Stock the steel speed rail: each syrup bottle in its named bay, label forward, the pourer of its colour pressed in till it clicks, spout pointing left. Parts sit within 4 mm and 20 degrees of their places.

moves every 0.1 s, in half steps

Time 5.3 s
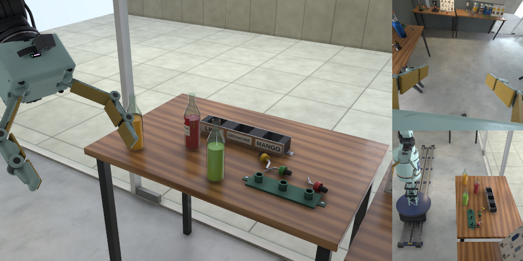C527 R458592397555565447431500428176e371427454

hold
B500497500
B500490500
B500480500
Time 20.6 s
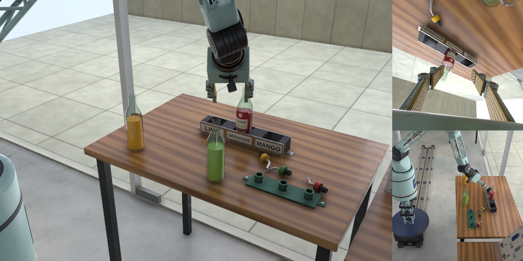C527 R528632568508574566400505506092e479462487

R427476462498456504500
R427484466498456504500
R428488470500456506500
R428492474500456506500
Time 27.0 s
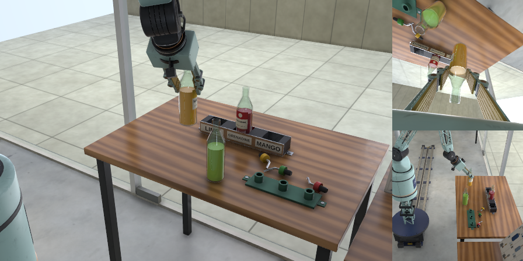C527 R497618555519576562405499530057e453441482

R552502498500540498500
R552502500498540498500
R552504502498540500500
R550506506498540500500
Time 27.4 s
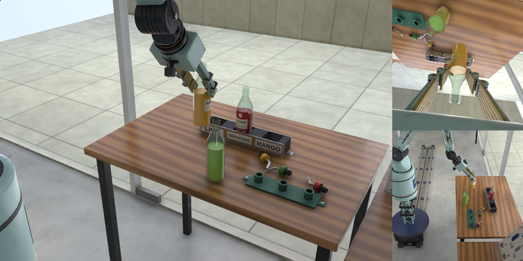C527 R508619554535577554417499555057e451442486

R551506508498540498500
R549506510498540498500
R549504510500540496500
R549506512500540496500
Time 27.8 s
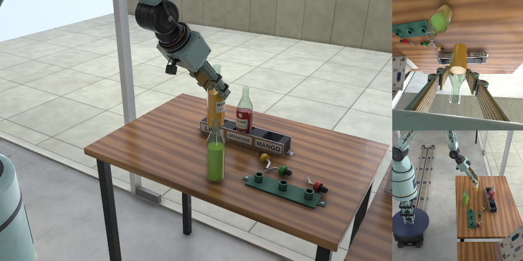C527 R519621556549576542436499577057e450444494

R547508512500540498500
R547508514498538498500
R545506516500538498500
R543508516500536498500
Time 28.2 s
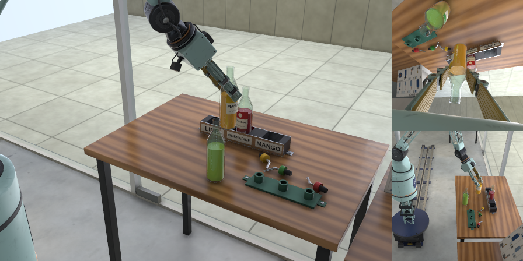C527 R529624558558577526459500591057e449448502

R543508516500536496500
R543508518500536496500
R545508518500536498500
R545508520500536498500
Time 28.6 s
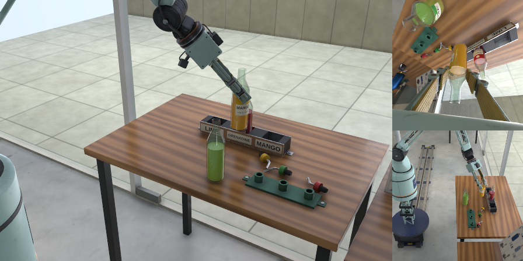C527 R538626561563577509485500599057e450455511

R545508520500536496500
R547510520500536496500
R547512520500538496500
R548510522500538496500
